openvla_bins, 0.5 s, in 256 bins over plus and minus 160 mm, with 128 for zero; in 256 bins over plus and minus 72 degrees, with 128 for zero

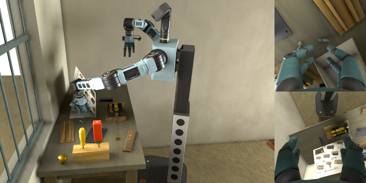R -60 -292 1671, -2 91 40, -22 39 -90, 112, tips 19 -66 131, 19 66 131, -19 66 131, -19 -66 131. L -376 147 1526, 5 86 50, -88 -20 43, 34, tips 19 25 131, 19 -25 131, -19 -25 131, -19 25 131. Base. Camera 830, 2 -92 -40

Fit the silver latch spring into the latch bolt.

128 128 128 128 128 128 255 128 128 128 128 128 128 128 128 128 128 128 128 126 133 131 128 127 128 77 128 128 128 128 128 128 128 128 128 128 128 128 128 128 128
